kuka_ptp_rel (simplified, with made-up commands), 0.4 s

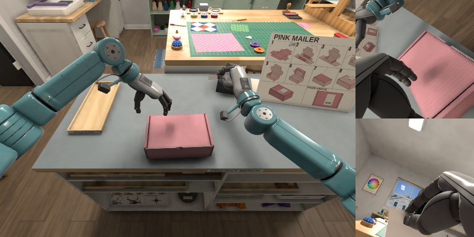R joints 44 37 -48 98 131 29 -71, 664 -157 1002, 83 35 -44, 49 -9 87, 0, tips 15 41 124, 21 52 125, 4 53 125. L joints 75 24 -57 75 87 -82 -48, 550 90 934, 0 7 -100, 0 100 7, 78, tips 15 0 125, 21 -93 125, 4 -94 126. Torso joints 278. Base. Head 0 48. Camera 158 0 1331, 67 0 -74, 0 -100 0

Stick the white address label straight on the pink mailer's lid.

R: PTP_REL {A1 -4.55, A2 0.58, A3 -4.89, A4 14.01, A5 1.39, A6 8.62, A7 -6.12}
R: SET_thumb({thumb_x -0.1, thumb_y -2.0, thumb_z 1.8})
R: SET_index({index_x 0.9, index_y 1.4, index_z 1.0})
L: GRIP(78.4)
